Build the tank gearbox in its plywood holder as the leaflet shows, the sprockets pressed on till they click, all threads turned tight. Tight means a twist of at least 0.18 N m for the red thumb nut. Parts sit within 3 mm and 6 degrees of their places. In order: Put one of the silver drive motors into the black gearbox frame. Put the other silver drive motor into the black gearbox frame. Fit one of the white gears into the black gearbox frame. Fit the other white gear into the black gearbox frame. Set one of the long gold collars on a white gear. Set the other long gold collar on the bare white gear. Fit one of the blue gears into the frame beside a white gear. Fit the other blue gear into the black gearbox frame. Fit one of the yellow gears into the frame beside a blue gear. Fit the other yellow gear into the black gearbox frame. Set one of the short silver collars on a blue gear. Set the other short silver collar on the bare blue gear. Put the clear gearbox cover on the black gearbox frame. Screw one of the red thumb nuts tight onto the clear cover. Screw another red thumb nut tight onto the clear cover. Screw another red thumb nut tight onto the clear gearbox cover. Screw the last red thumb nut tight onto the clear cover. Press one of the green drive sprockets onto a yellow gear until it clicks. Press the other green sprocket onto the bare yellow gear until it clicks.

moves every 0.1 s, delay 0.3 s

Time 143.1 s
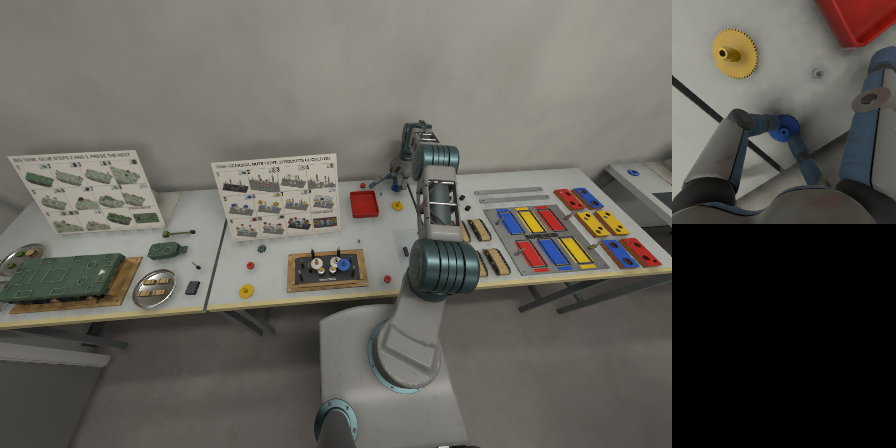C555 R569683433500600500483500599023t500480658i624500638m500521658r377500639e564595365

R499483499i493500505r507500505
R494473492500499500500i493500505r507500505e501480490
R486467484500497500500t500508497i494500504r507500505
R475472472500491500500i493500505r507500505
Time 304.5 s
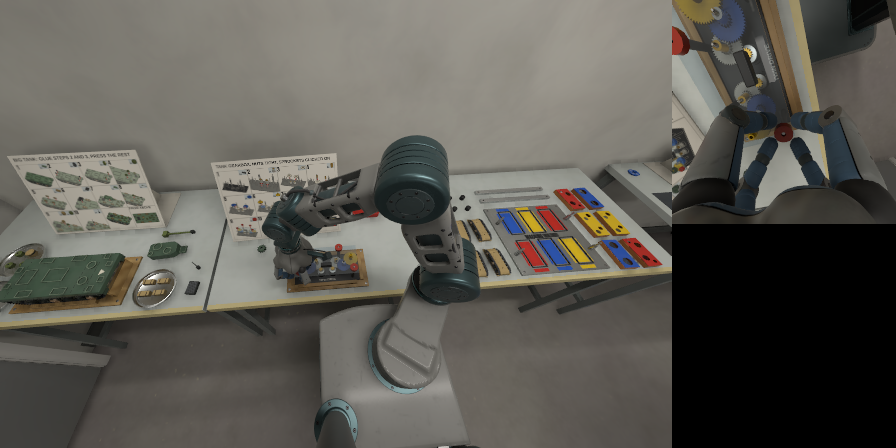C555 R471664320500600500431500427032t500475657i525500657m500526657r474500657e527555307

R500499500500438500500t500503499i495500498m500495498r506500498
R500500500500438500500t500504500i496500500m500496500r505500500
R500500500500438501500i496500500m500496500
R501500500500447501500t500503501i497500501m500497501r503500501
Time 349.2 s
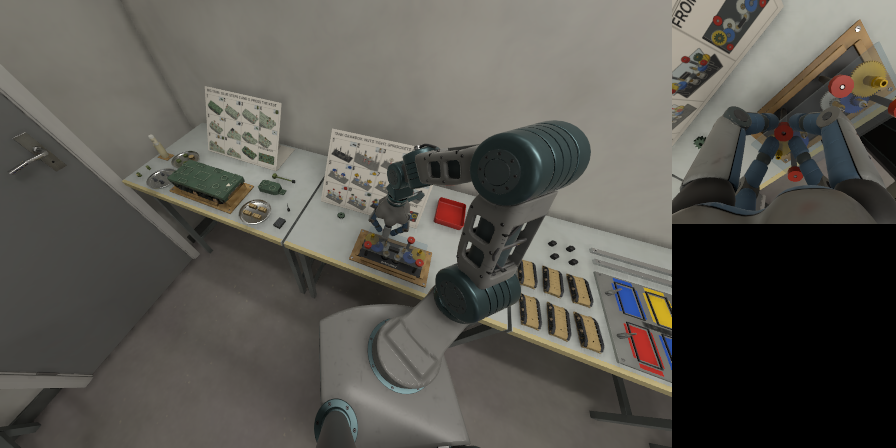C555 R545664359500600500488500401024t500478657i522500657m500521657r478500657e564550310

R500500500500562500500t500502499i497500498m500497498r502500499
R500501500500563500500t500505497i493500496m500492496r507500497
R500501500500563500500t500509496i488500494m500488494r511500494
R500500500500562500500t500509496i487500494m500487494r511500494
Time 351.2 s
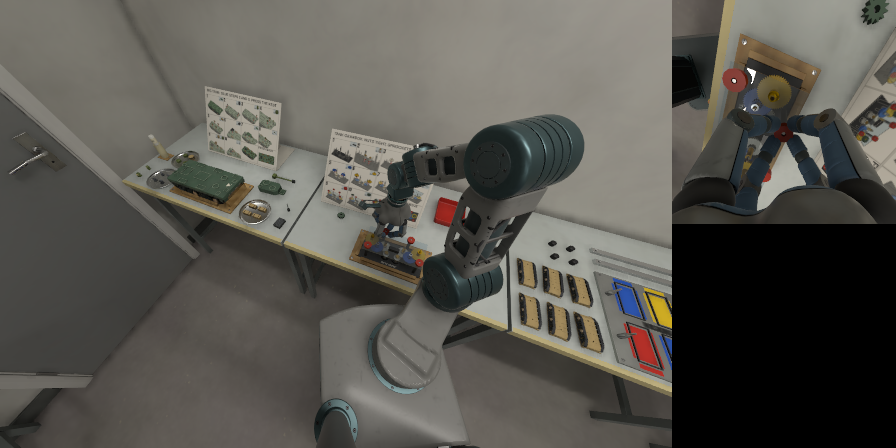C555 R545664359500600500585500553019t500481657i519500657m500519657r481500657e560548311

R500500500500562500500t500506497i491500496m500490495r509500496
R500500500500562500500t500502499i497500499m500497499r503500499
R500500500500558499500t500499500i501500500m500501500r499500500
R500500500500538499500t500497500i503500500m500503500r497500500
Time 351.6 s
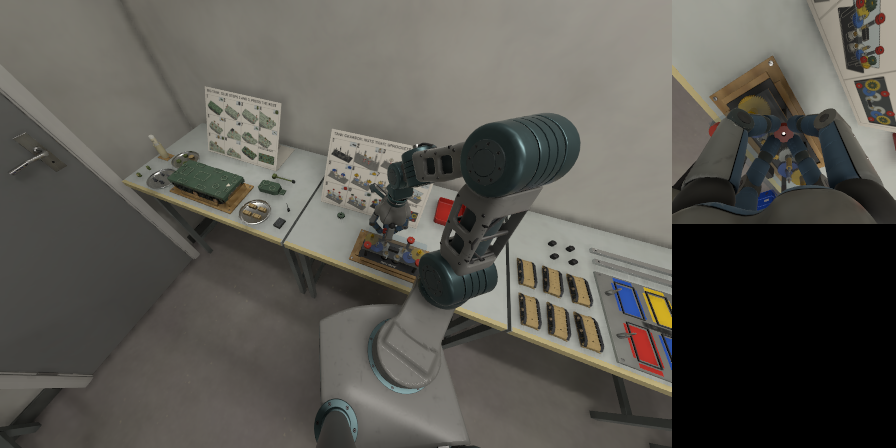C555 R545664359500600500597500477019t500481657i519500657m500519657r481500657e560547311

Rt500495500i505500500m500505500r495500500
hold
Rm500504500
hold
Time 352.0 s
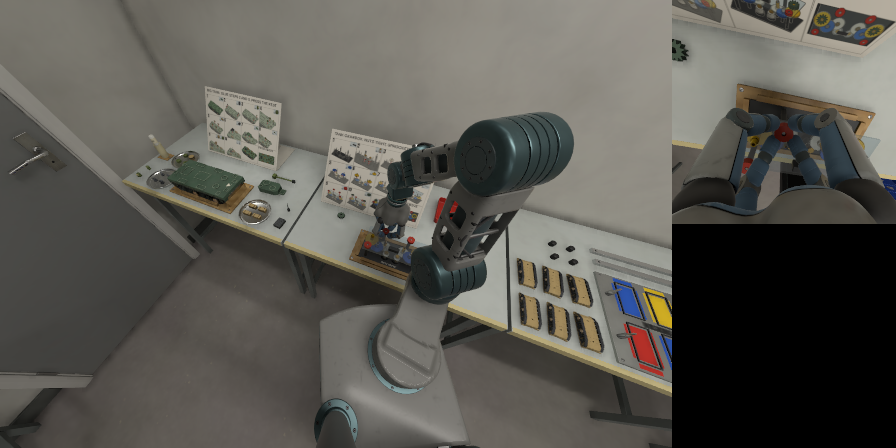C555 R545664359500600500553500415024t500478657i522500657m500521658r479500657e557547311

R500500500500487500500i501500500r499500500
R500500500500464500500
R500500500500446500500e509502500
R500500500500440500500
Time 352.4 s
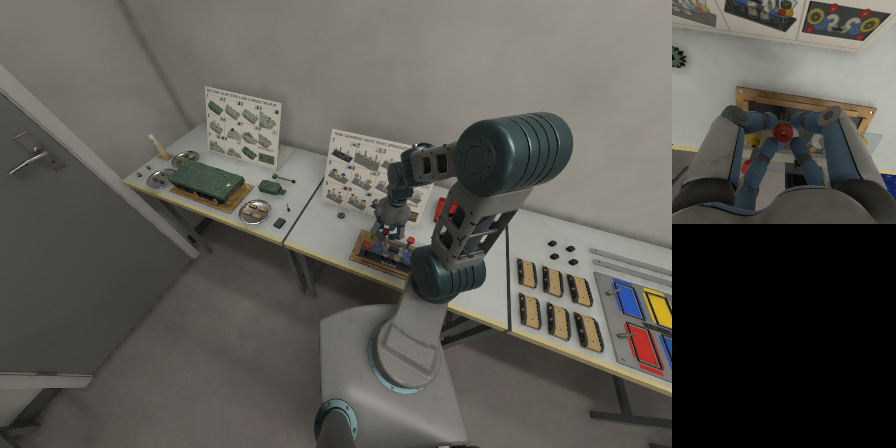C555 R545664359500600500554500416031t500475657i525500657m500525658r475500657e557547311

R500500500500439501500
R499500500500439501500
R500500500500439500500
R501500499500440500500
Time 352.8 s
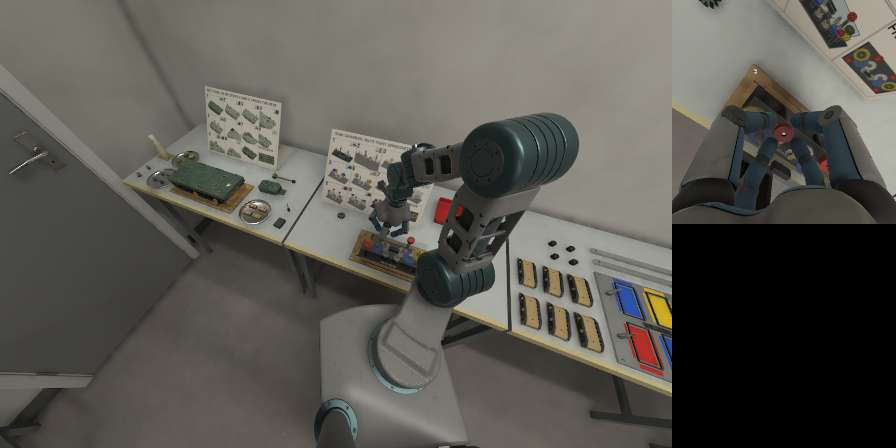C555 R545664359501600500594499466032t500475657i525500657m500526658r475500657e559547311

R500500500500440500500
R500500500500439500500
R500500500500439500500
R500500500500439500500
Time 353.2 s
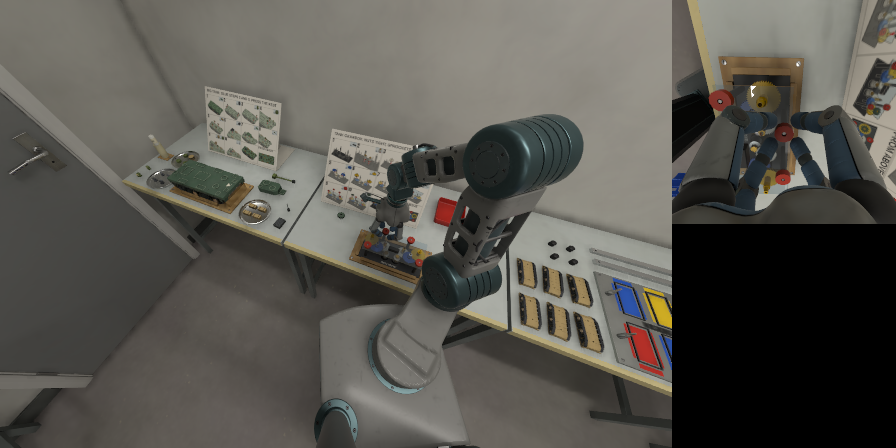C555 R545664359500600500581500559032t500475657i525500657m500526658r475500657e561548311

R500500500500440500500
R500500500500440500500
R500500500500439500500
R500500500500439500500
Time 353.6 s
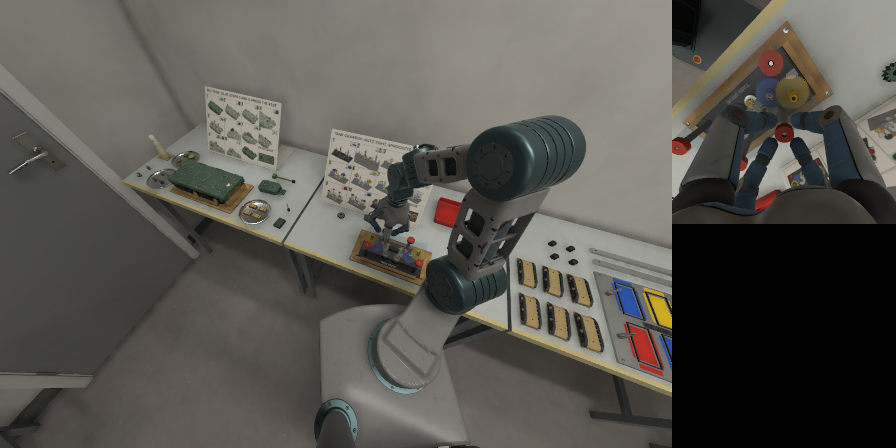C555 R545664359500600500505500600032t500475657i525500657m500526658r475500657e562548310

R500499500500439500500
R500499500500439500500
R500500500500439499500
R500501500500440499500
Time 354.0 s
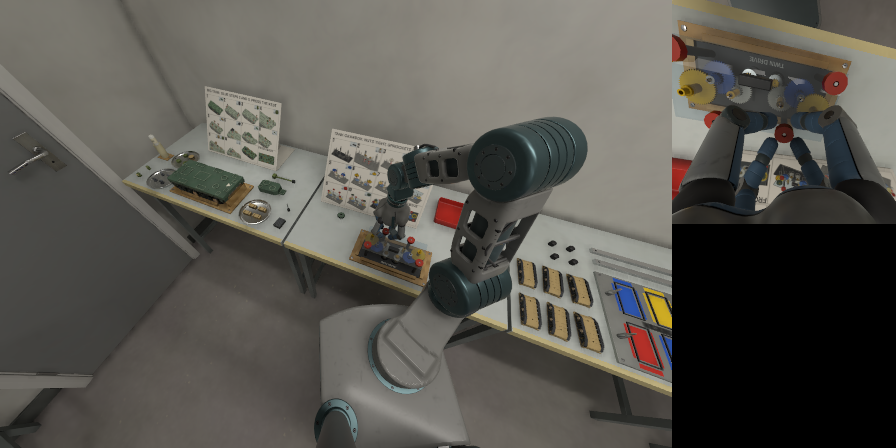C555 R545664359500600500427500568032t500475657i525500657m500526658r475500657e563549310

R500500500500440500500
R500499500500439500500e504503497
R500500500500439500500t500502500i497500499m500496499r503500499
R500500500500439500500t500505498i492500497m500492497r508500497
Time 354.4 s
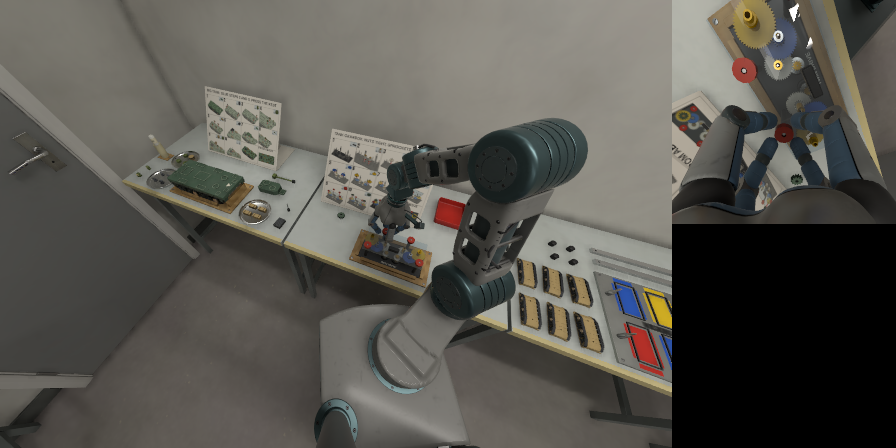C555 R545664359500600500401500487032t500475657i525500657m500526658r475500657e563549310

R500500501500440500500t500505500i496500500m500495500r504500500
R500500500500440500500i497500501m500497501r503500501
R500500500500466500500t500498501i502500501m500501501r498500501
R500500500500512500500t500501499i497500498m500496497r504500498
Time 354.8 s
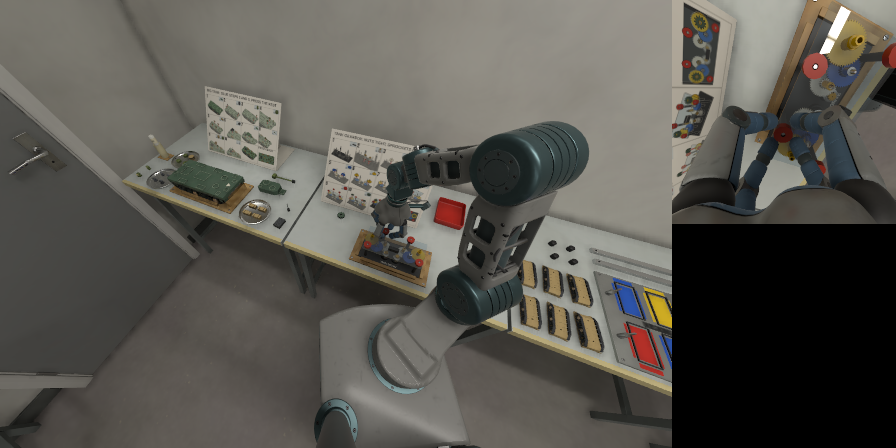C555 R545664359500600500447500415025t500478656i522500656m500521656r478500656e564550310

R500500500500548500500t500504497i492500496m500491495r509500495
R500500500500561500500i493500496m500493496r507500496
R500500500500563500500i493500497m500493497r507500497
R500500500500562500500t500504498i493500497m500493497r507500497
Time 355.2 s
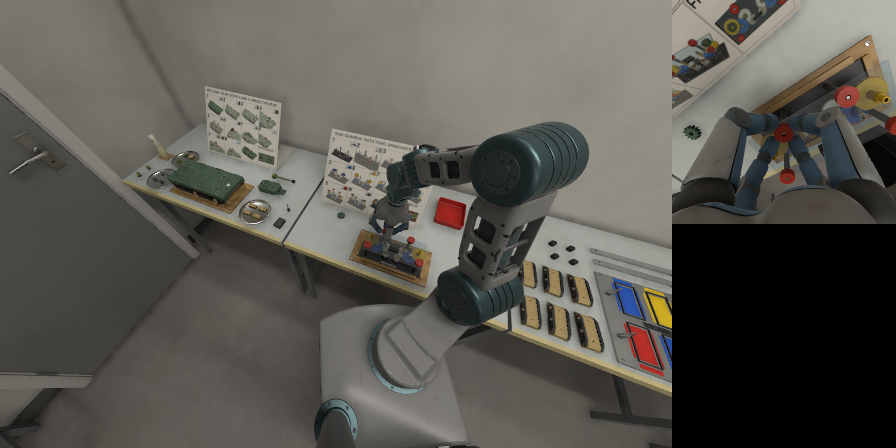C555 R545664359500600500465500406024t500478657i521500657m500521657r479500657e564550310

R500499500500562500500r508500497
R500499500500562500500e501500499
R500499500500563500500r508500496
R501499499500563500500
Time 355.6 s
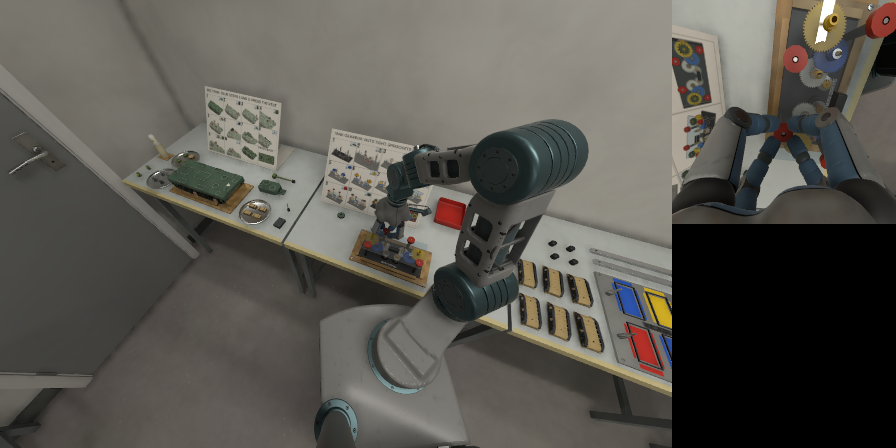C555 R545664359500600500405500469021t500479656i519500656m500519656r480500656e563549310

R500500500500562500500
R500500500500562500500
R500499500500562500500
R500499500500562500500
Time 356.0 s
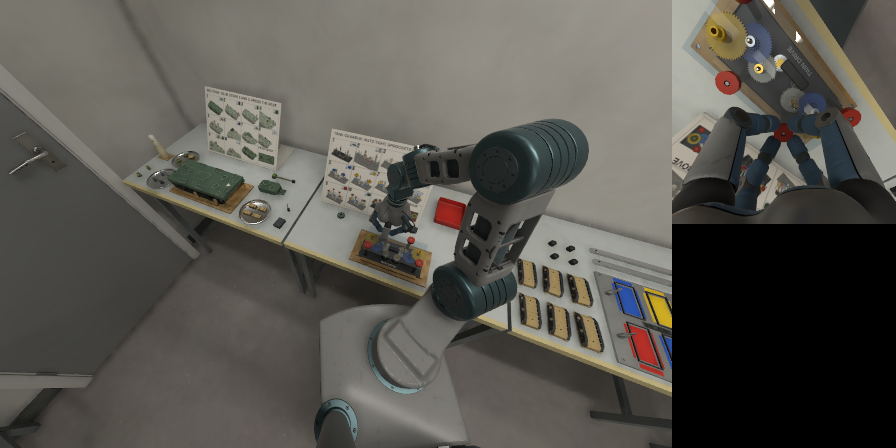C555 R545664359500600500417500556020t500479656i519500656m500519656r480500656e563549310

R500499500500562500500e500500500
R500499499500562500500
R500499499500562500500
R500500500500563500500
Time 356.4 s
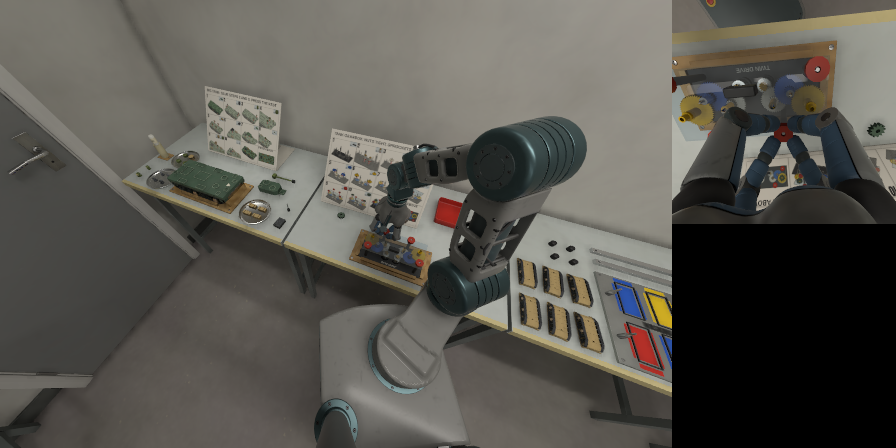C555 R545664359500600500491500600020t500479656i519500656m500519656r480500656e562548310

R500500500500563500500
R500499500500562500500
R499499500500562500500
R499499500500562500500
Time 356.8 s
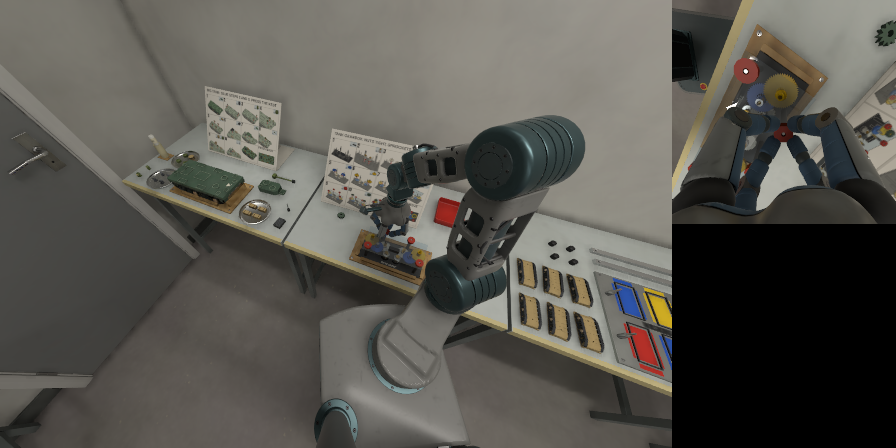C555 R545665359500600500573500569020t500479656i519500656m500519656r480500656e561548311

R500499500500562500500e499499499
R500499500500562500500
R500499500500562500500t500502499i496500498m500496498r504500498
R499499500500562500500t500501500i499500500m500500499r499500500
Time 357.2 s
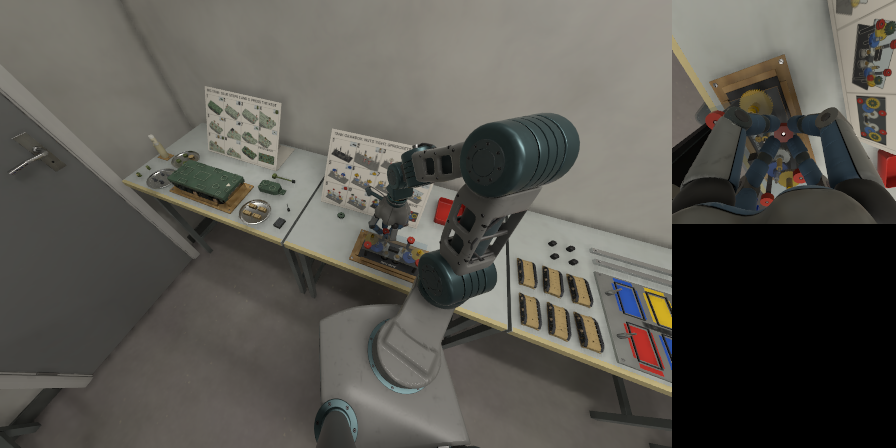C555 R545664359500600500599500486020t500479656i519500656m500519656r480500656e559547311

Rt500498500i502500500m500502500r498500500
R500499500500488500500
R500500499500452500500
R500500500500439500500
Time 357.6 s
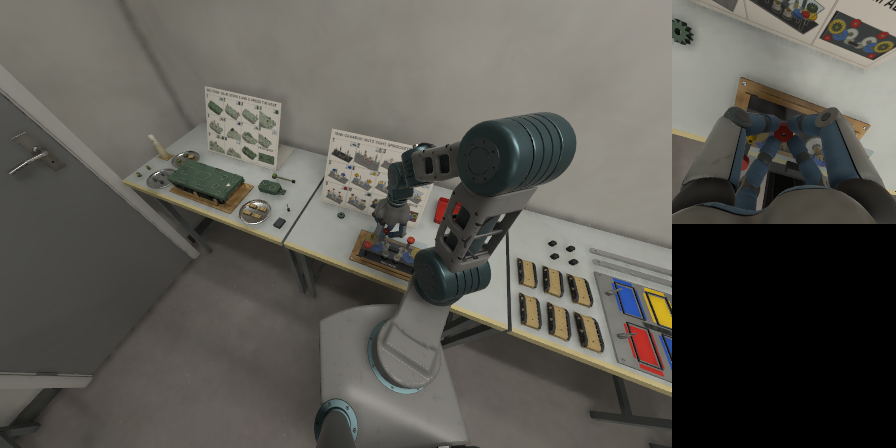C555 R545664359500600500554500416022t500479656i520500656m500520656r479500656e558547311

R500500500500437500500t500501500
R500500500500437500500
R500500499500438500500
R500500500500438500500
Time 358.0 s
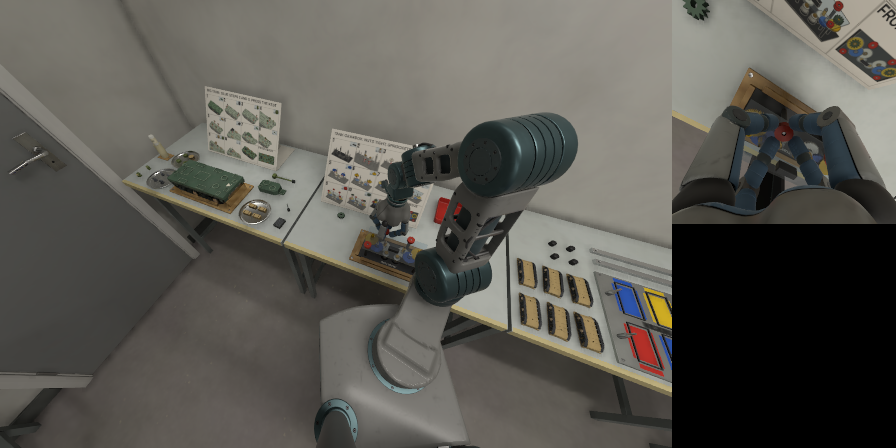C555 R545664359500600500594500465025t500477656i522500656m500521656r478500656e559547311

R500500500500438500500
R500500500500438500500e507503499
R500500500500438500500t500499500i501500500m500501500r499500500
R500500500500438501500
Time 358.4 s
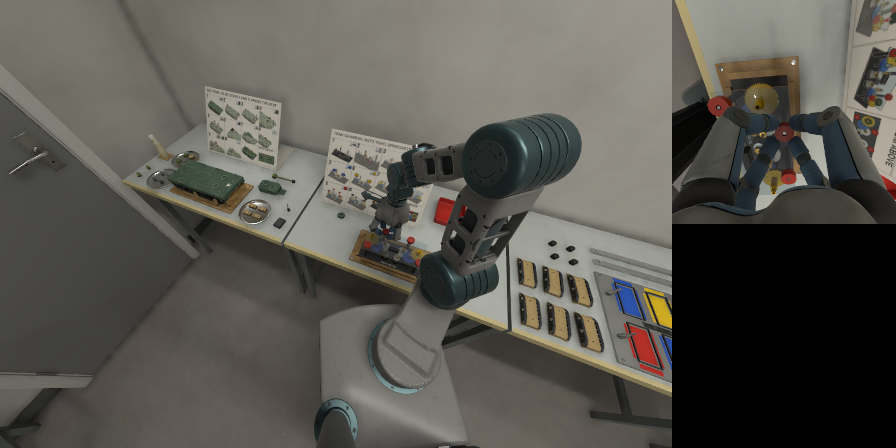C555 R545664359500600500591500542024t500478656i522500656m500522656r478500656e560548311

R500500500499438500500m500501500
R500500500500438500500t500499501i501500501m500502501r499500501
R500499500500438500500t500498501i502500501r498500501
R500500500500438500500
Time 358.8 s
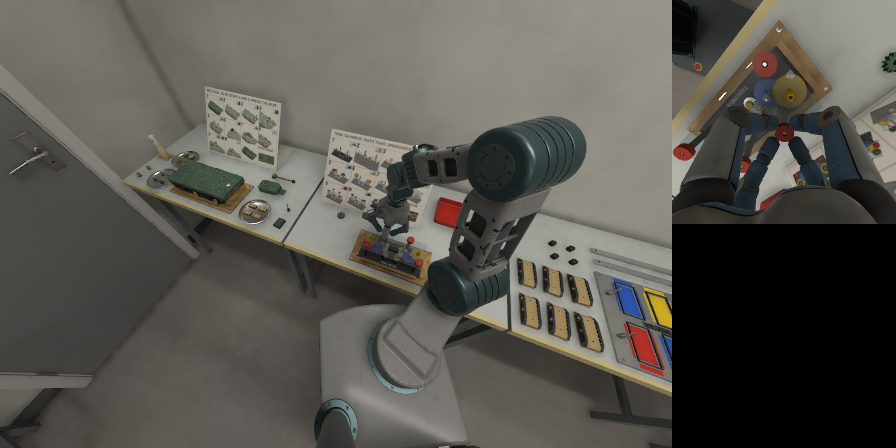C555 R545664359500600500524500597025t500478656i523500656m500522656r478500656e562549310

R500500500500438500500m500502501
R500500500500438500500t500499501i501500501r499500501
R500500500500437500500r499500501
R500500500500437500500t500499500i501500500
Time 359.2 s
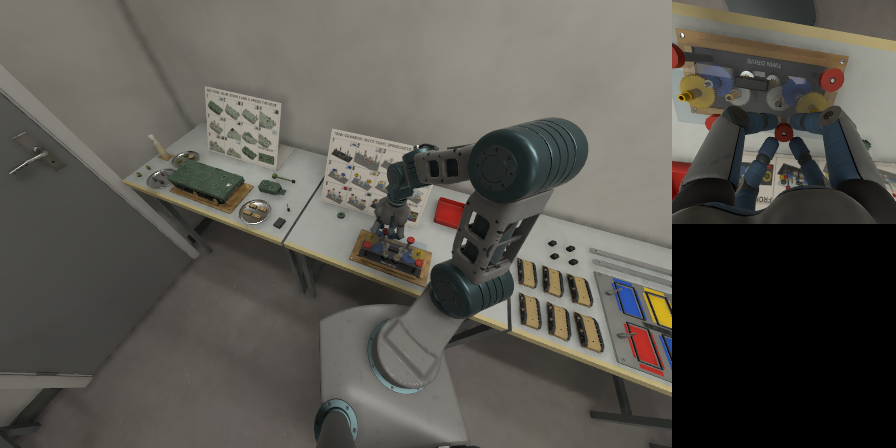C555 R545664359500600500431500572029t500476657i524500657m500524657r476500657e563549310

R500500500500438500500t500499500i501500500r499500500
R500500500500438500500
R500500500500438500500t500503500i496500499m500496499r504500499
R500500500500438500500t500506498i491500497m500491497r509500497
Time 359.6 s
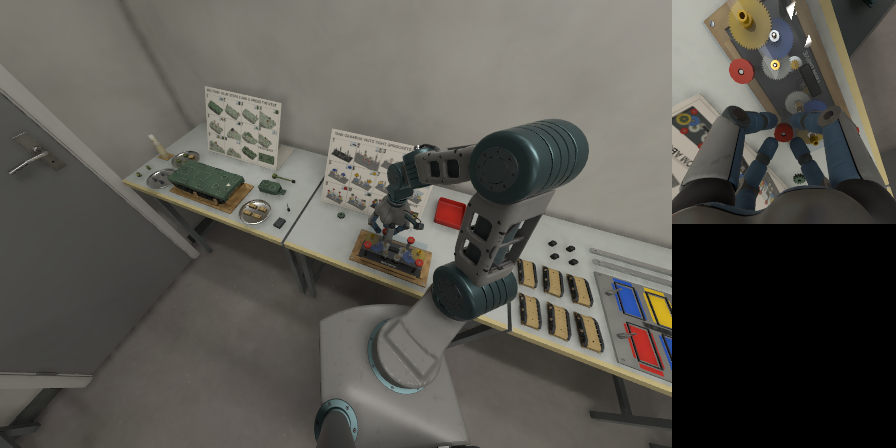C555 R545664359500600500400500490031t500475657i525500657m500525658r475500658e564549310

R500500500500438500500t500505500i495500500m500495500r505500500
R500500500500438500500t500504501i497500501m500497501r503500501
R500500500501451500500t500499500i501500500m500500499r501500500
R500500500501475500500t500502498i495500497m500495497r505500497
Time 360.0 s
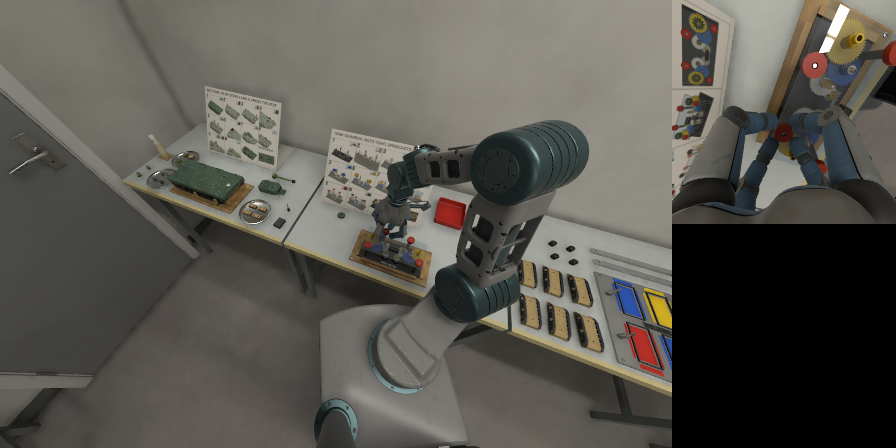C555 R545664359500600499446499416024t500478657i521500656m500521656r479500656e564550310

Rt500505496i490500494m500490494r510500494
Rt500505497i492500496m500492496r507500496
Rt500504498m500493497
hold
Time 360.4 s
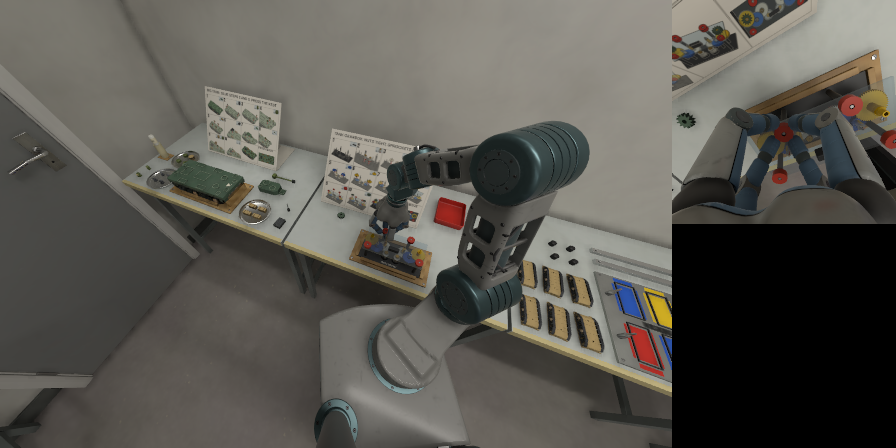C555 R545664359500600500498500400022t500479657i520500656m500520656r480500657e564550310

Rr507500497
R500498500
Ri492500497m500492497
R500498500r508500496
Ri492500496m500492496
Rt500504498
Ri491500496m500491496
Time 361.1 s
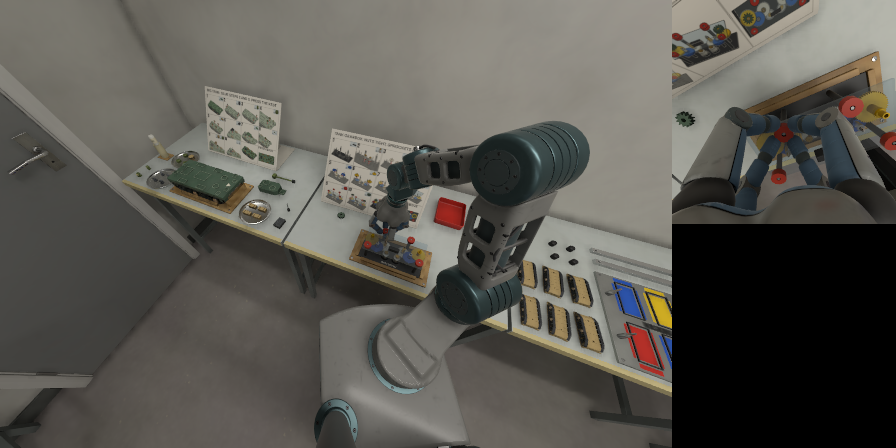C555 R545664359500600500498500400020t500480656i520500656m500519656r480500656e564550310

R500499500500504500500
R500499500500524500500
R500499500500546500500m500492496e502501498
R500499500500558500500i492500496
R500498500500561500500
R500499501500561500500
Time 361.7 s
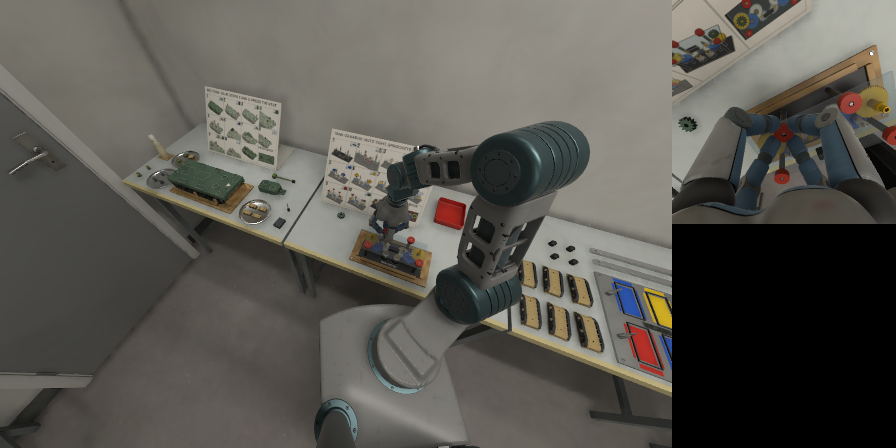C555 R545664359500600500475500403020t500480656i519500656m500519656r480500656e564550309

R500499501500561500500
R500499500500561500500i491500496
R500499500500561500500
R500499500500561500500
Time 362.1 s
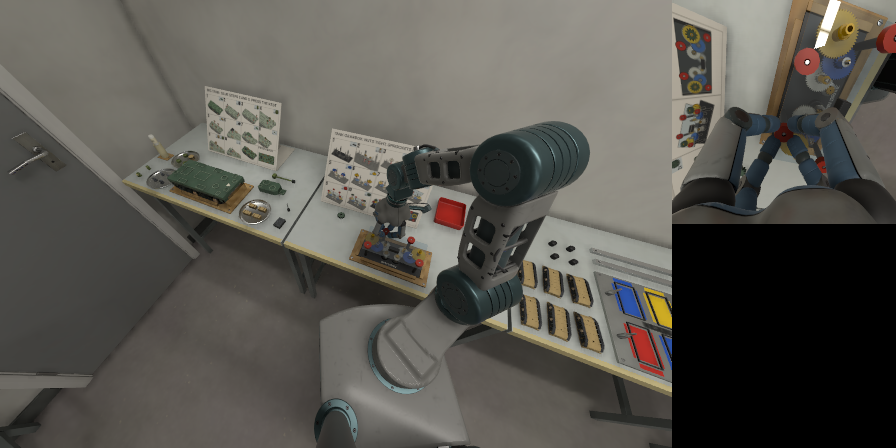C555 R545664359500600500410500457020t500480656i520500656m500519656r481500656e564550310

R500499500500561500500t500504499
R500499500500561500500
R500499500500560500500e501500499
R500499500500560500500
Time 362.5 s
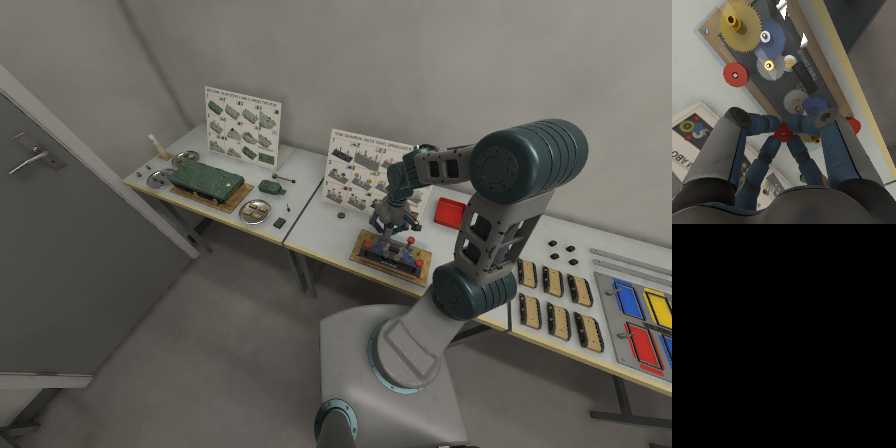C555 R545664359500600500409500542020t500480656i520500656m500519656r481500656e563549310

R501498499500561500500t500504498
R500499500500561500500
R500499500500561500500
R500499500500561500500
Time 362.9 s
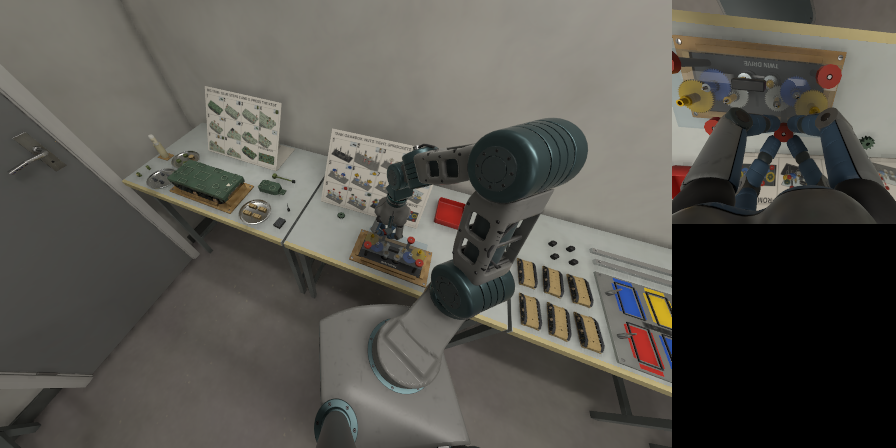C555 R544664359500600500474500596020t500480656i520500656m500519656r481500656e563549310

R500499500500561500500
R500499500500561500500
R500499500500561500500
R500499500500561500500e500499499
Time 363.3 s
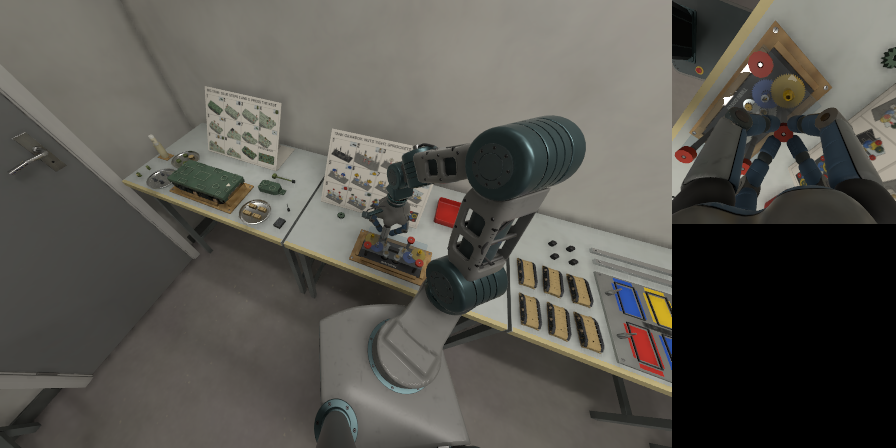C555 R545664359500600500548500588020t500480656i519500656m500519656r480500656e562548310

R500499500500560500500
R500498500500560500500
R500499500500561500500t500503499i493500497m500494497r506500497
R500499500500561499500t500501500i498500499m500498499r502500499
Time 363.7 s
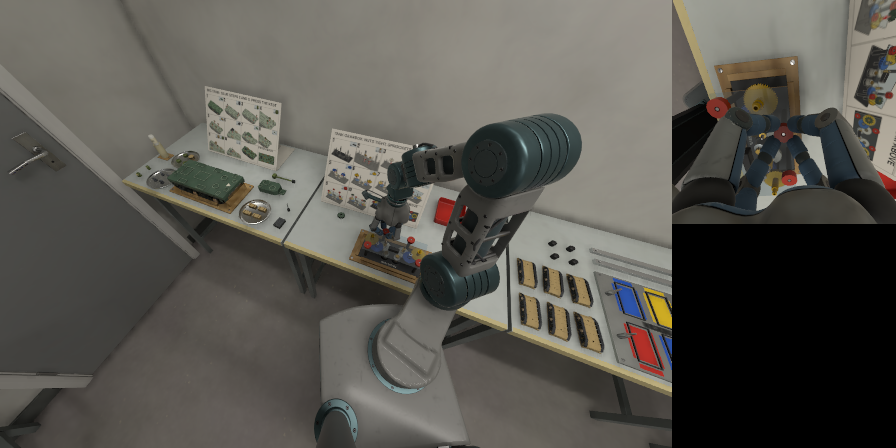C555 R545664359500600500600500508020t500480656i519500656m500519656r480500656e561548311

R500499500500553499500t500499500i501500500m500501500r499500500
R499499500500512500500t500498500i503500500m500502500r498500500
R500499500500467500500i502500500
R500499499500442500500
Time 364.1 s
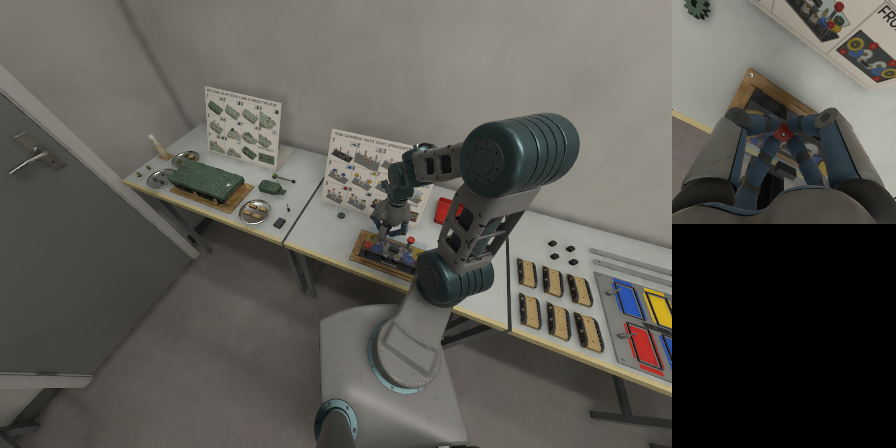C555 R545664359500600500571500429021t500479656i520500656m500520656r479500656e558547311

R500500500500437500500
R500500500500438500500
R501500500500438500500
R500500500500438500500t500499500i501500500m500502500r499500500e507503500
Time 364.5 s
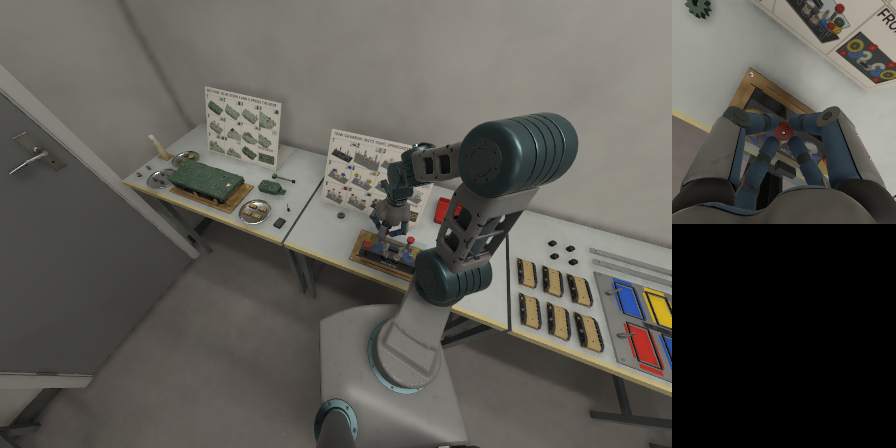C555 R545664359500600500594500467025t500477656i522500656m500522656r478500656e559547310

R500500500500438500500i502500500
R500500499500438500500t500499500
R499500500499438500500t500498501i502500501m500502501r498500501
R500500501499438500500m500502501r498500501
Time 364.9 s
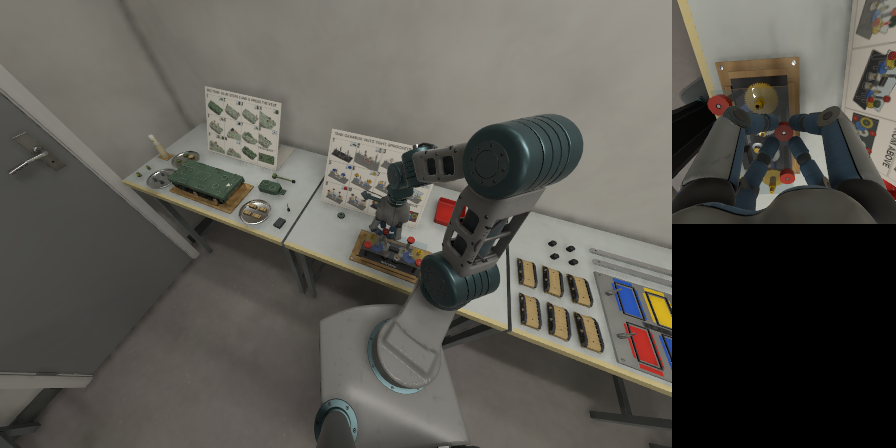C555 R545664359500600500585500553026t500477656i523500656m500522656r478500656e562548310

R500500500500438500500m500502501r498500501
R500500499500438500500r498500501
R500499500500437500500t500499500i501500500
R501500501500438500500
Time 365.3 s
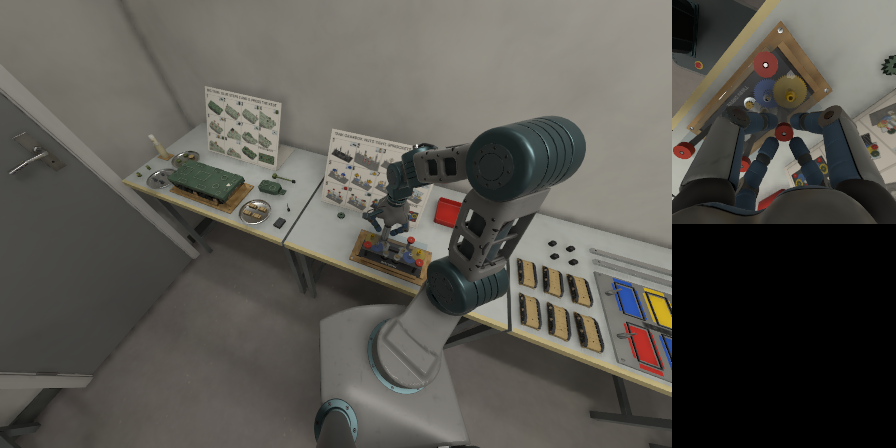C555 R545664359500600500511500599030t500475657i525500657m500524657r476500657e563549310

R500500500500438500500
R500500500500438500500
R500500500499438500500
R500500500500438500500
